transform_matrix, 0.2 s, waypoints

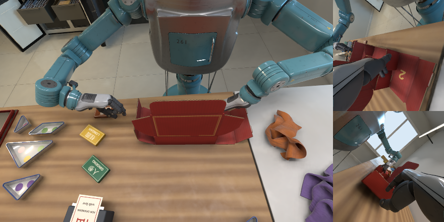R 511 -253 115, 5 42 -90, -7 90 42, 14, tips 15 26 124, 15 67 125, 6 44 74. L 496 146 59, 40 14 -91, 20 95 23, 0, tips 64 -96 80, 23 -81 105, 5 -84 111. Base. Camera 808 -10 633, -52 -11 -84, -10 99 -7
right matrix: -0.996 -0.073 0.050 0.511 -0.045 0.905 0.424 -0.253 -0.077 0.420 -0.904 0.115; gripper: 0.014; thumb: 0.015 0.026 0.124; index: 0.015 0.067 0.125; middle: 0.006 0.044 0.074
left matrix: -0.896 0.201 0.397 0.496 0.274 0.952 0.137 0.146 -0.350 0.232 -0.908 0.059; gripper: 0.000; thumb: 0.064 -0.096 0.080; index: 0.023 -0.081 0.105; middle: 0.005 -0.084 0.111
base: 0.000 0.000 0.000

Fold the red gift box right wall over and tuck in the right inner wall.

right matrix: -0.996 -0.071 0.046 0.511 -0.042 0.885 0.464 -0.252 -0.073 0.460 -0.885 0.093; gripper: 0.016; thumb: 0.015 0.025 0.124; index: 0.015 0.069 0.126; middle: 0.006 0.044 0.075
left matrix: -0.899 0.200 0.388 0.495 0.282 0.945 0.165 0.148 -0.334 0.258 -0.907 0.052; index: 0.023 -0.082 0.106; middle: 0.005 -0.084 0.113
